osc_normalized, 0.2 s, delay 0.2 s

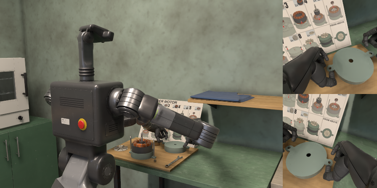R 585 -195 52, 6 44 -90, 100 -2 5, 22, tips 16 21 106, 17 73 107, 6 43 74, -10 40 66, -22 39 60. L 585 -43 51, 5 -43 -90, -100 -2 -5, 23, tips 16 -21 106, 17 -73 107, 6 -44 73, -10 -40 66, -22 -40 59. Base. Camera -832 -853 595, 82 56 -15, 56 -83 -2

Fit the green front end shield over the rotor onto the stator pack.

[-0.001, 0.004, -0.021, 0.000, 0.000, 0.000, 0.53, 0.000, 0.000, 0.000, 0.000, 0.000, 0.000, 0.000, 0.000, 0.000, 0.000, 0.000, 0.000, 0.000, 0.000, 0.000, -0.001, -0.002, -0.018, 0.000, 0.000, 0.000, 0.54, -0.001, 0.001, -0.003, 0.000, 0.000, -0.003, 0.000, 0.000, 0.000, 0.000, 0.000, 0.000, 0.000, 0.000, 0.000, 0.000, 0.000, 0.000]
